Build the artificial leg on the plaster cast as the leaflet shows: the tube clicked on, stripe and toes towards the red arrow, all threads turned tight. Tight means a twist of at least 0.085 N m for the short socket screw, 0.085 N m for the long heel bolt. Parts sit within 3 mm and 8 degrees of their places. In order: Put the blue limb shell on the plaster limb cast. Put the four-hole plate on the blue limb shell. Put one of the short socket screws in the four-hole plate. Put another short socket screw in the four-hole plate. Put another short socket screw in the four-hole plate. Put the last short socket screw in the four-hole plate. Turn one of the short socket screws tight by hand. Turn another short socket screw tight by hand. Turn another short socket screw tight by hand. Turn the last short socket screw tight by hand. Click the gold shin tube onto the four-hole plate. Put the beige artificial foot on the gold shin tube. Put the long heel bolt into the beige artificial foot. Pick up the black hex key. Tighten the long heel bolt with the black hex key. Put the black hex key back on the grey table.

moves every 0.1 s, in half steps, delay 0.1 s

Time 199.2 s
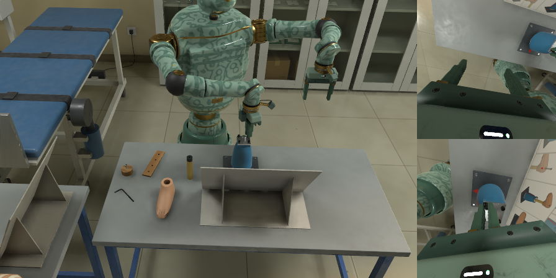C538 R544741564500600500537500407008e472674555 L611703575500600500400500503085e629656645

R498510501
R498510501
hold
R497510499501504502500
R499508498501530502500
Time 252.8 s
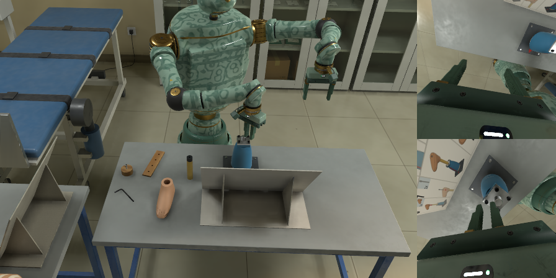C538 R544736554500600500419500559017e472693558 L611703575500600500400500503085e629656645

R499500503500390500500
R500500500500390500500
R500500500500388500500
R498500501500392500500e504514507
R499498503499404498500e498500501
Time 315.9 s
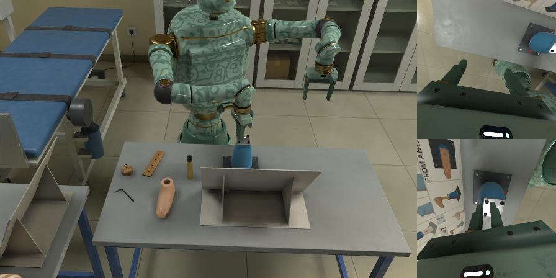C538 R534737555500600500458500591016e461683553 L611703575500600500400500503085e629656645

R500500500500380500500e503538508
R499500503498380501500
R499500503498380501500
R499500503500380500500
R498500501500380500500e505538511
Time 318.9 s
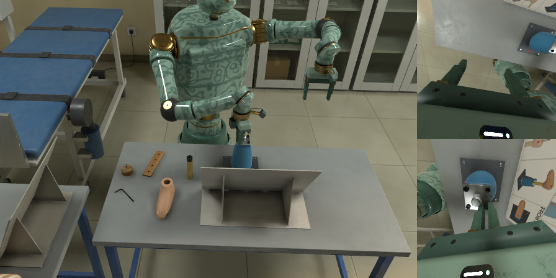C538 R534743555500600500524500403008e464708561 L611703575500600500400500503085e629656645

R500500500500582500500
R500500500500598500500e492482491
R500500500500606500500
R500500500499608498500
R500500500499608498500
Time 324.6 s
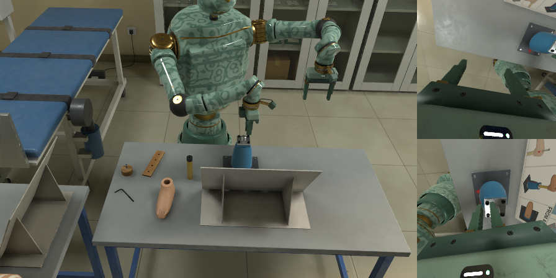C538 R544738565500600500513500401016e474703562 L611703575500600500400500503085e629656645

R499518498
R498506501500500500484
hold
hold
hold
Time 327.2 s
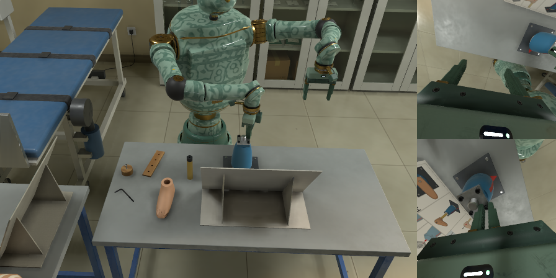C538 R544743564500600500538500593008e472678555 L611703575500600500400500503085e629656645

R501496502501622497500
R501496502501618497500
R501496502502604499500e504478502
R501496502502582499510
R501496502499548498508
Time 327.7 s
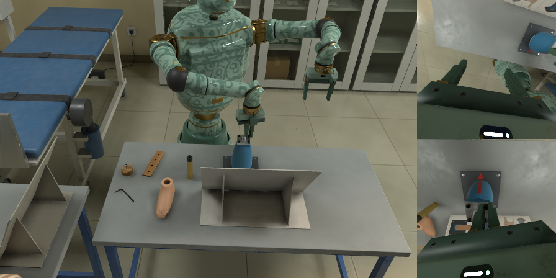C538 R544743564499600500599501514008e473670556 L611703575500600500400500503085e629656645

R501496502499518498500
hold
R500496500502498499500
R498482501500488500500
R498468501500472500500
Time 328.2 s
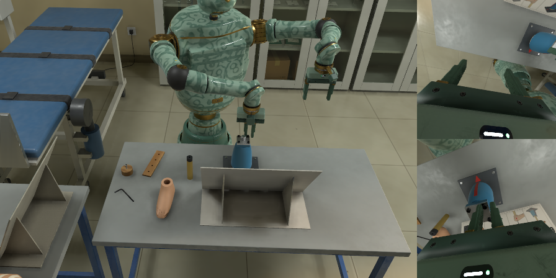C538 R544742564500600500600500493016e474668556 L611703575500600500400500503085e629656645

R498466501500436500500
R498476501498404501500
R498488501498390501500
R498496501498386501500
R498500501498386501500
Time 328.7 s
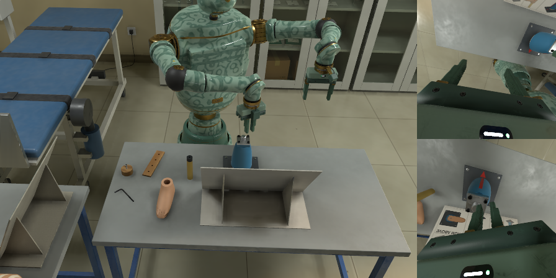C538 R544736564500600500585500552016e472670556 L611703575500600500400500503085e629656645

R498502501498386501500
R498502501498386501500
R498500501498386501500
R498500501498386501500e501540502
R498500501498384501500
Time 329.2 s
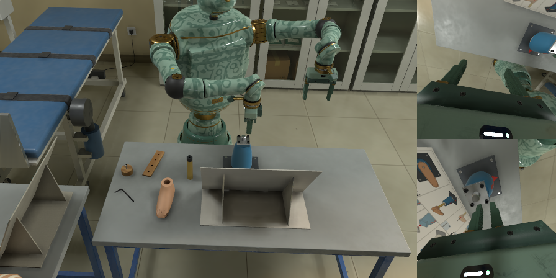C538 R544736564500600500499500600016e471678555 L611703575500600500400500503085e629656645

R499500503500386500500
R501500502498386501500
R498500501498386501500
R498500501498386501500e504536509
R498500501500386500500
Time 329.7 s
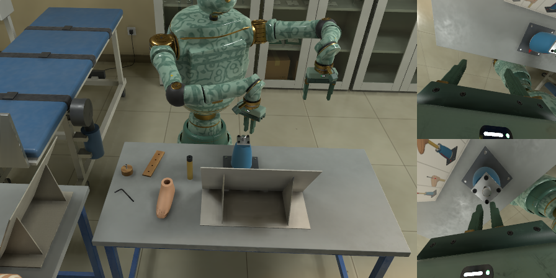C538 R544736564500600500413500550016e472687556 L611703575500600500400500503085e629656645

R498502501500386500500
R500500500498386501500
R501500502498384501500e509536513
R499500503500384500500
R498500501500386500500
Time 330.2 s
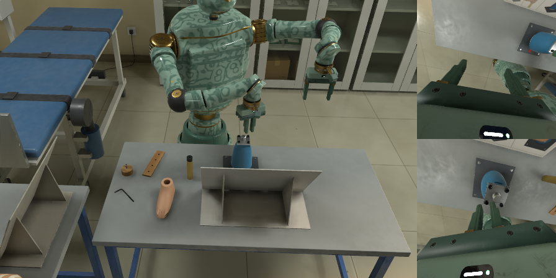C538 R544736564500600500413500451016e473696559 L611703575500600500400500503085e629656645

R498500501500386500500
R499500503500388500500e502510503
R499500503500402500500e500500500
R500498500499422498500e499496498
R500498500500454500500
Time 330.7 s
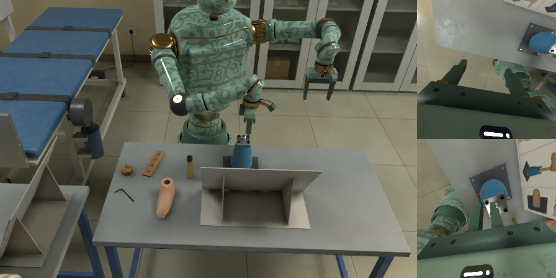C538 R544736564500600500493500400016e474701561 L611703575500600500400500503085e629656645

R498500501500482500500
hold
hold
R500510500
R500522500
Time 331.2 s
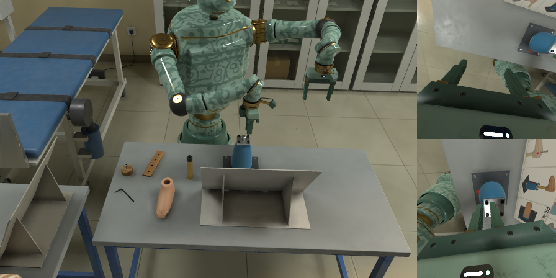C538 R544736564500600500514500401016e474701561 L611703575500600500400500503085e629656645

R498530501
R498528501
R498516501
R498506501500502500483
hold
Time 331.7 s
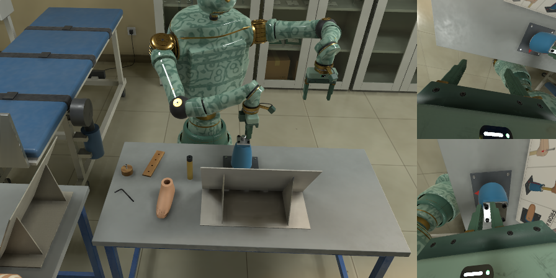C538 R544742564500600500514500401016e474706563 L611703575500600500400500503085e629656645

hold
hold
R500500500500504500500
R500498500500530500500
R500498500500562500500
R500498500500592500500
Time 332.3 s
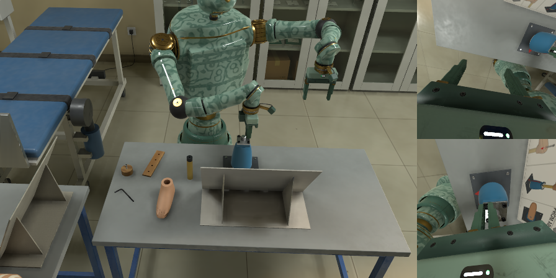C538 R544742564500600500505500400008e473705563 L611703575500600500400500503085e629656645

R498498501500612500500e494474487
R498498501500620500500
R500498500500620500500
R500498500500620500500
R500498500500620500500
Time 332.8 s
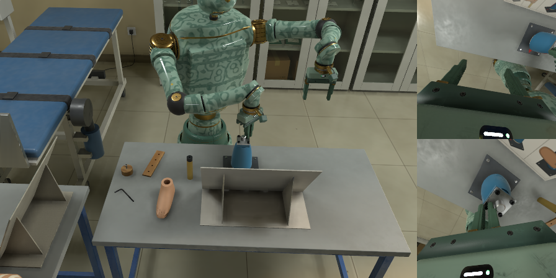C538 R544743564500600500421500439008e472698559 L611703575500600500400500503085e629656645

R500498500500620500500e499472491
R500498500500620500500
R498496501500620500500
R500496500500620500500
R501496502500622500500
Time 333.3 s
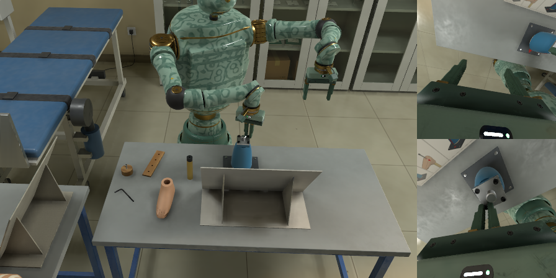C538 R544743564500600500409500542008e471690557 L611703575500600500400500503085e629656645

R501496502500620500500e501474497
R501496502499620498500
R500496500501620497500
R500496500501620497500
R501496502502622499500
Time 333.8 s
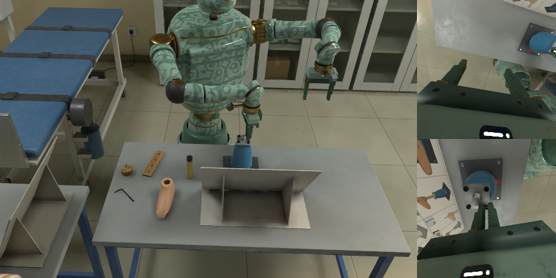C538 R544743564500600500495500600008e472682556 L611703575500600500400500503085e629656645

R501496502500622500500
R501496502500620500500
R501496502501620497500
R501496502501618497500
R500496500502604499500
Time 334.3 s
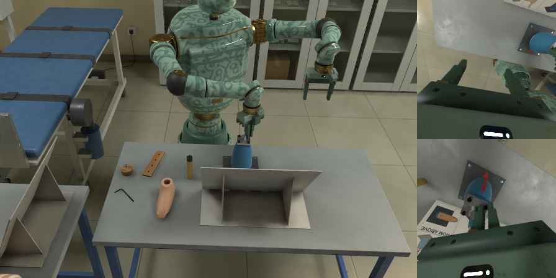C538 R544743564499600500586500551008e473673556 L611703575500600500400500503085e629656645

R501496502502584499510
R501496502499548498509
R501496502499518498500
hold
R498498501500498500500
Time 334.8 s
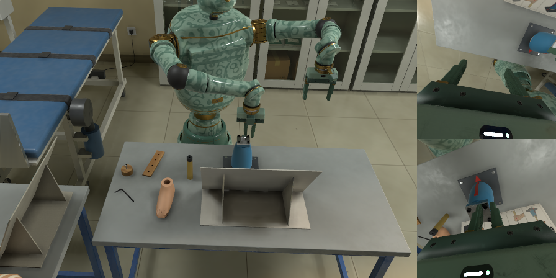C538 R544743564500600500600500492017e474668556 L611703575500600500400500503085e629656645

R498482501500486500500
R498466501500470500500
R498466501500438500500
R498476501498406501500
R498490501498390501500
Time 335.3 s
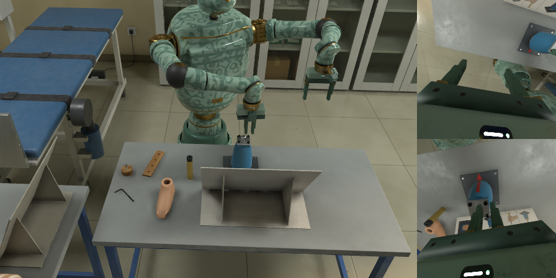C538 R544738564500600500599500515017e473666556 L611703575500600500400500503085e629656645

R500496500498386501500e495540496
R498500501499384503500
R498500501499386503500
R499500503498386501500
R499500503500386500500
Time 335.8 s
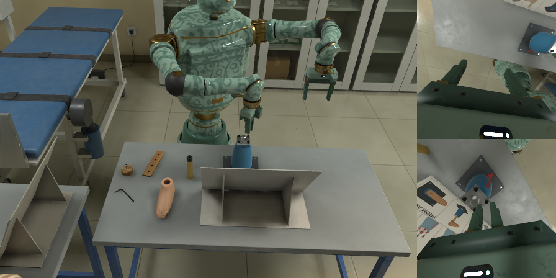C538 R544736564500600500539500592017e472675555 L611703575500600500400500503085e629656645

R498500501500386500500
R497502499498386501500
R498502501498386501500e501538504
R499500503498384501500
R498500501500384500500
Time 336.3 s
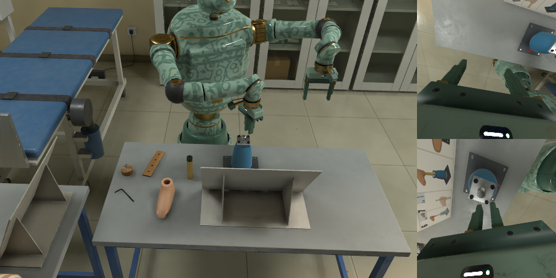C538 R544736564500600500441500581017e471684556 L611703575500600500400500503085e629656645

R498500501500386500500
R498500501500386500500
R501500502498386501500e505538511
R500500500498386501500
R498500501500386500500
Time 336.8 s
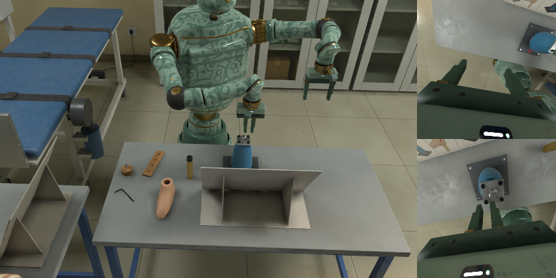C538 R544736564500600500400500490017e472693558 L611703575500600500400500503085e629656645

R499500503500384500500
R499500503500386500500e508536516
R498500501500386500500e505526511
R498500501500388500500e501510504
R500500500499402498500e500502500
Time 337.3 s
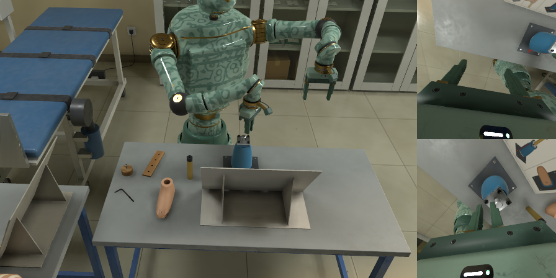C538 R544736564500600500457500410017e474701561 L611703575500600500400500503085e629656645

R501500502500422500500
R499500503500454500500e500498500
hold
hold
R498500501500500500500
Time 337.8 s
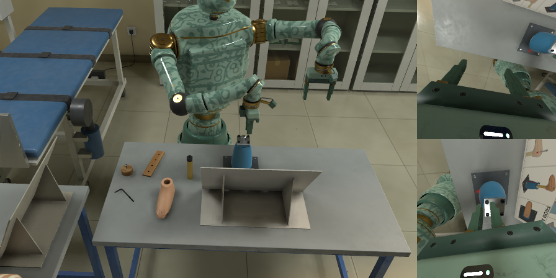C538 R544736564500600500513500401017e474701561 L611703575500600500400500503085e629656645

hold
R500498500
R500500500
R500510500
R500524500
R500530500
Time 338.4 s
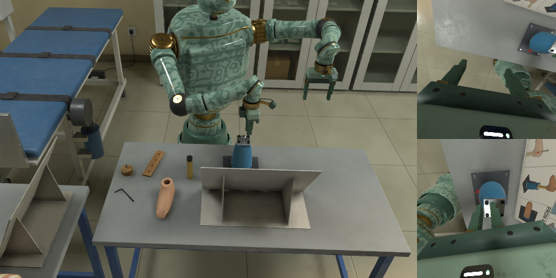C538 R544738564500600500513500401017e474701561 L611703575500600500400500503085e629656645

R500528500
R498516501
R498506501500500500483
hold
hold
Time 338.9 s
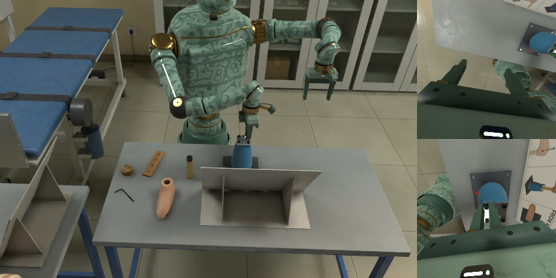C538 R544743564500600500513500401008e474706563 L611703575500600500400500503085e629656645

hold
R500500500500504500500
R500498500500532500500
R500498500500564500500
R500498500500592500500e495480489
R500498500499610498500
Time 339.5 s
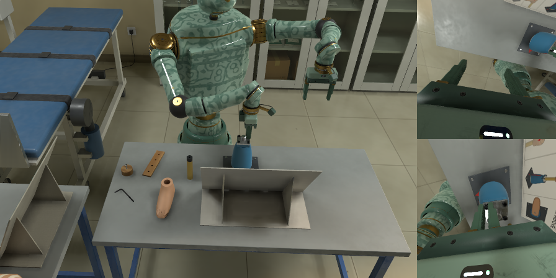C538 R544743564500600500491500400008e473704562 L611703575500600500400500503085e629656645

R500498500499618498500
R500498500500620500500
R500498500500622500500
R500498500500622500500e498472489
R500498500500620500500
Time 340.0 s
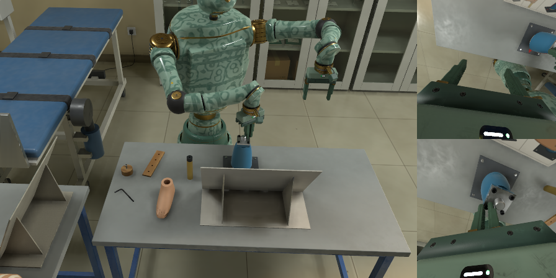C538 R544743564500600500409500458008e472696559 L611703575500600500400500503085e629656645

R500498500500620500500
R499496498500620500500
R500496500500620500500
R500498500500620500500e502472496
R500498500500620500500
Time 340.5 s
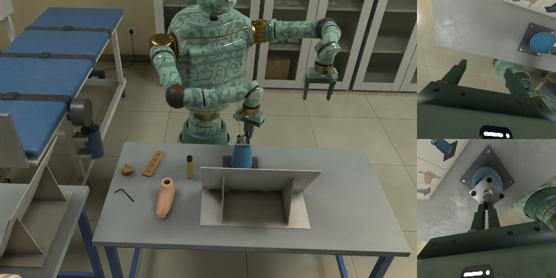C538 R544743564500600500420500561008e471688556 L611703575500600500400500503085e629656645

R500496500499622498500
R500496500499622498500
R501496502502620499500
R501496502502620499500
R501496502502620499500
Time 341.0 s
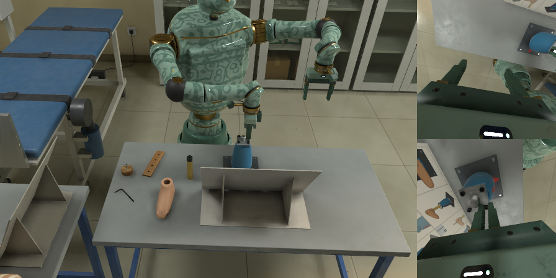C538 R544743564500600500517500599008e472680556 L611703575500600500400500503085e629656645

R501496502500620500500e503472501
R501496502500620500500
R501496502501618497500
R502496499501604497500
R503496501501584497510
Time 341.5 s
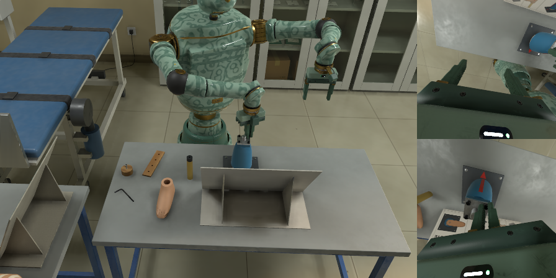C538 R544743564499600500595501532008e473672556 L611703575500600500400500503085e629656645

R501496502500550500508
hold
hold
R500496500499498498500
R500482500499488498500
